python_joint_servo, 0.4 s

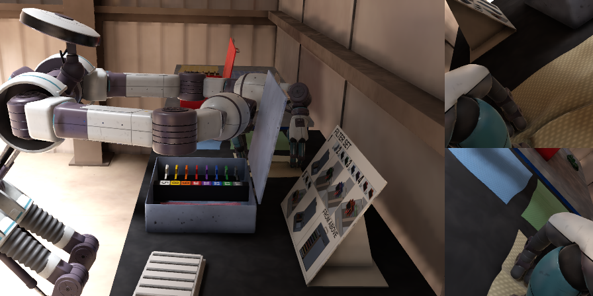R joints 129 30 -98 98 101 -46 -30, 746 87 872, 19 0 -98, -1 100 0, 24, tips 22 35 153, 30 78 154, 6 81 154. L joints 121 21 -83 48 118 -77 -68, 938 74 870, -1 0 -100, 2 100 0, 19, tips 22 -40 152, 30 -80 154, 6 -80 154. Torso joints 306. Base. Camera 593 -1654 1535, 4 94 -34, 100 -3 3
right.servo_j([2.253, 0.521, -1.707, 1.703, 1.760, -0.811, -0.529])
right.gripper.move(0.024)
right.move_thumb(0.022, 0.035, 0.153)
right.move_index(0.030, 0.078, 0.154)
right.move_middle(0.006, 0.081, 0.154)
left.servo_j([2.103, 0.372, -1.440, 0.832, 2.051, -1.341, -1.195])
left.gripper.move(0.019)
left.move_thumb(0.022, -0.040, 0.152)
left.move_index(0.030, -0.080, 0.154)
left.move_middle(0.006, -0.080, 0.154)
torso.move(0.306)
base.move(0.000, 0.000, 0.000)

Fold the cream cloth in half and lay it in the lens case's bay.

right.servo_j([2.250, 0.519, -1.710, 1.702, 1.756, -0.809, -0.529])
right.gripper.move(0.000)
right.move_thumb(0.023, 0.056, 0.147)
right.move_index(0.030, 0.067, 0.150)
right.move_middle(0.006, 0.075, 0.152)
left.servo_j([2.100, 0.369, -1.441, 0.824, 2.050, -1.342, -1.200])
left.gripper.move(0.021)
left.move_thumb(0.021, -0.038, 0.153)
left.move_index(0.030, -0.078, 0.155)
left.move_middle(0.006, -0.079, 0.155)
